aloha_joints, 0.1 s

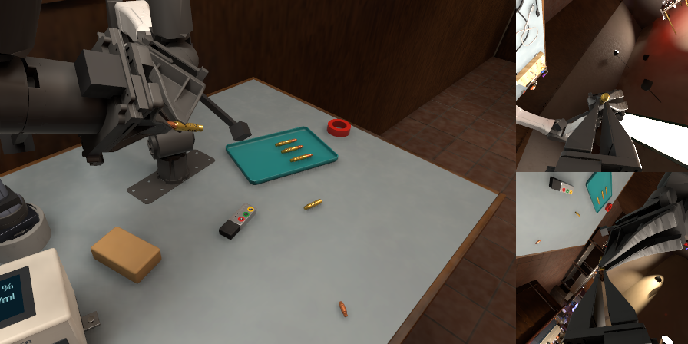R joints 49 3 87 25 62 28, 287 110 304, 18 91 -37, -71 38 60, 7. L joints 24 -64 154 -10 61 -54, 285 142 293, 58 -80 14, 34 40 85, 9. Camera 584 -111 527, -46 64 -62, 79 62 5
[0.422, -1.112, 2.692, -0.173, 1.059, -0.951, 0.12, 0.857, 0.052, 1.519, 0.428, 1.090, 0.488, 0.09]

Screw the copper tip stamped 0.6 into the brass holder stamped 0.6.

[0.422, -1.112, 2.692, -0.174, 1.063, -0.951, 0.06, 0.843, 0.061, 1.516, 0.467, 1.121, 0.883, 0.04]
